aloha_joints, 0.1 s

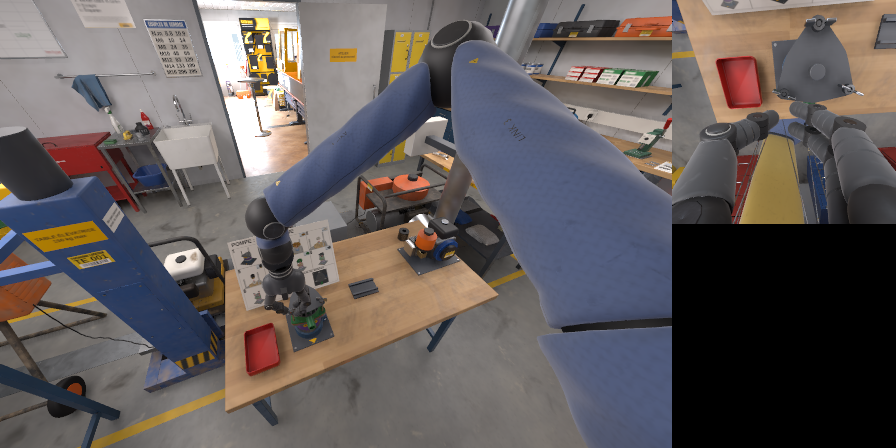R joints 111 -1 -119 120 -55 5 -77, 508 145 248, 0 0 -100, 24 -97 0, 12, tips 0 -18 176, 15 16 178, -15 17 178. Torso joints 877. Base. Camera 143 -1 884, 77 1 -63, 2 -100 0
[1.944, -0.016, -2.078, 2.096, -0.954, 0.082, -1.344, 0.08, 0.000, -0.018, 0.176, 0.015, 0.016, 0.178, -0.015, 0.017, 0.178, 0.877, 0.000, 0.000, 0.000]

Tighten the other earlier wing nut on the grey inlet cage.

[1.929, -0.020, -2.091, 2.065, -0.951, 0.081, -1.370, 0.08, 0.000, -0.018, 0.176, 0.015, 0.016, 0.178, -0.015, 0.017, 0.178, 0.877, 0.000, 0.000, 0.000]
